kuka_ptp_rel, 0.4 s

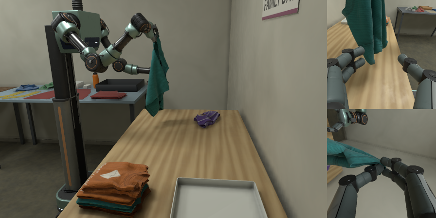R joints 41 18 93 91 -94 -58, 578 -119 565, 14 95 -26, -17 28 94, 0, tips 0 -4 142, 12 6 145, -12 7 145. L joints 21 4 65 78 -90 -5, 531 47 236, 1 -96 -27, -100 -1 0, 61, tips 0 39 146, 12 -38 146, -12 -38 146. Torso joints 892. Base. Camera 874 -1634 565, -16 95 -28, 99 16 -3

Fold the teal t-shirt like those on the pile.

R: PTP_REL {A1 -0.05, A2 0.01, A3 -0.01, A4 0.11, A5 0.04, A6 -18.07}
L: GRIP(60.0)
